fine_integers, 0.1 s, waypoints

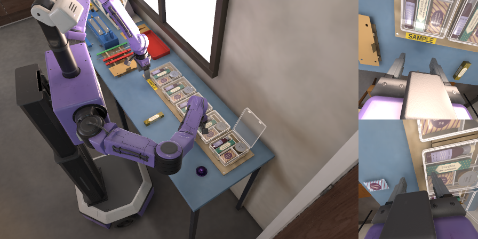R 495 -206 56, 1 0 -100, 98 21 1, 67. L 368 219 109, 1 0 -100, 22 -98 0, 66. Base. Camera 165 -866 1186, 20 55 -81, 93 -36 -1
49530,-20590,5569,19664,24430,52,6699,36799,21875,10918,31219,3425,91,6639,0,0,0

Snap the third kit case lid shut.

49545,-20595,6258,19666,24448,19,6705,36824,21830,10884,31245,3271,26,6639,31,0,-4
